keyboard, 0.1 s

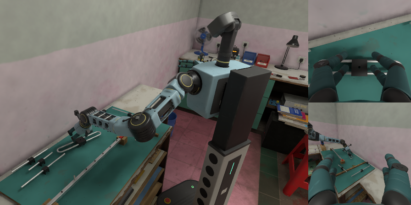R 238 436 1330, -92 7 -39, -40 -12 91, 112, tips 19 -66 131, 19 66 131, -19 66 131, -19 -66 131. L -344 732 941, -41 83 38, 69 0 73, 53, tips 19 35 131, 19 -34 131, -19 -34 131, -19 34 131. Base. Camera 804, 4 47 88, 100 -9 0

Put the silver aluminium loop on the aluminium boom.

L> a1 f5 x1
